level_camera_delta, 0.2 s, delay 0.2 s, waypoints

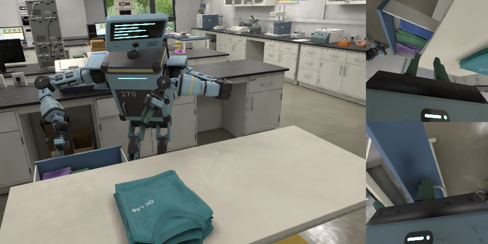R -702 791 1419, 13 81 -58, -17 59 79, 0. L -209 524 1352, -49 82 -28, 51 1 -86, 36. Base. Camera 1516, -1 37 93, 100 3 0

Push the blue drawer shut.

R520500450494502498502 L500500499 B500500500
